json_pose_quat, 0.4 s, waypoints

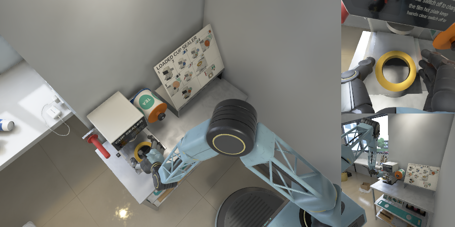R 767 313 156, 79 -7 -61, 3 -99 15, 117, tips 0 -74 175, 30 67 178, 0 67 179, -30 73 178. Base. Camera 358 380 1281, 38 -24 -89, -65 -76 -7
{"arm": {"position": [0.767, 0.313, 0.156], "rotation": [0.060, 0.897, 0.044, 0.436], "gripper": 0.117, "thumb": [0.000, -0.074, 0.175], "index": [0.030, 0.067, 0.178], "middle": [0.000, 0.067, 0.179], "ring": [-0.030, 0.073, 0.178]}, "base": [0.000, 0.000, 0.000]}

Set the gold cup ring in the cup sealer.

{"arm": {"position": [0.761, 0.314, 0.160], "rotation": [0.058, 0.897, 0.050, 0.436], "gripper": 0.140, "thumb": [0.000, -0.083, 0.175], "index": [0.030, 0.080, 0.178], "middle": [0.000, 0.080, 0.178], "ring": [-0.030, 0.083, 0.178]}}
